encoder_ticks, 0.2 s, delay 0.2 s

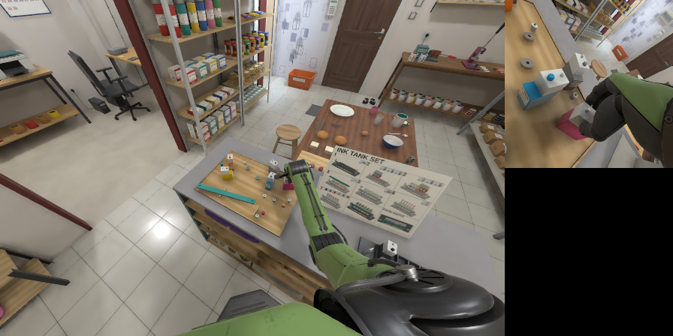R joints 21 14 80 -66 8, 598 -308 86, -3 -15 -99, 98 -20 0, 24, tips 15 29 123, 24 67 125, 6 67 124, -10 40 63. Torso joints 866. Base. Camera 127 -17 759, 65 -14 -75, -21 -98 0
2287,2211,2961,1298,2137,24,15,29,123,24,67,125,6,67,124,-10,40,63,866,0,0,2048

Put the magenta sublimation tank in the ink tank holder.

2296,2218,3015,1234,2136,9,18,59,111,21,49,119,5,50,118,-10,41,58,866,0,0,2048
